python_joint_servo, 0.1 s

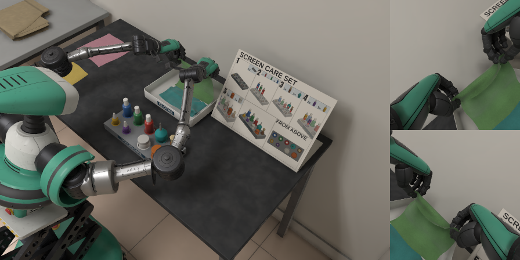R joints 122 49 -79 80 72 -51 24, 779 -226 144, 38 10 -92, 90 20 39, 0, tips 15 42 122, 21 56 125, 4 56 124, -13 52 122, -28 54 109. L joints 127 6 -90 55 63 -49 47, 801 -73 131, 37 -15 -92, -88 25 -40, 0, tips 16 -42 123, 21 -56 125, 4 -55 125, -13 -51 122, -27 -53 109. Torso joints 62. Base. Camera -159 -912 1124, 52 41 -75, 62 -78 1
right.servo_j([2.127, 0.852, -1.377, 1.394, 1.252, -0.890, 0.421])
right.gripper.move(0.000)
right.move_thumb(0.015, 0.042, 0.122)
right.move_index(0.021, 0.056, 0.125)
right.move_middle(0.004, 0.056, 0.124)
right.move_ring(-0.013, 0.052, 0.122)
right.move_little(-0.028, 0.054, 0.109)
left.servo_j([2.221, 0.113, -1.577, 0.967, 1.100, -0.850, 0.812])
left.gripper.move(0.000)
left.move_thumb(0.016, -0.042, 0.123)
left.move_index(0.021, -0.056, 0.125)
left.move_middle(0.004, -0.055, 0.125)
left.move_ring(-0.013, -0.051, 0.122)
left.move_little(-0.027, -0.053, 0.109)
torso.move(0.062)
base.move(0.000, 0.000, 0.000)

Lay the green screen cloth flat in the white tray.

right.servo_j([2.102, 0.841, -1.383, 1.376, 1.218, -0.844, 0.429])
right.move_thumb(0.016, 0.047, 0.121)
right.move_index(0.021, 0.052, 0.123)
right.move_middle(0.004, 0.054, 0.124)
right.move_little(-0.028, 0.055, 0.109)
left.servo_j([2.196, 0.103, -1.588, 0.942, 1.064, -0.804, 0.823])
left.move_thumb(0.016, -0.048, 0.121)
left.move_index(0.021, -0.052, 0.124)
left.move_middle(0.004, -0.055, 0.124)
left.move_little(-0.027, -0.054, 0.109)
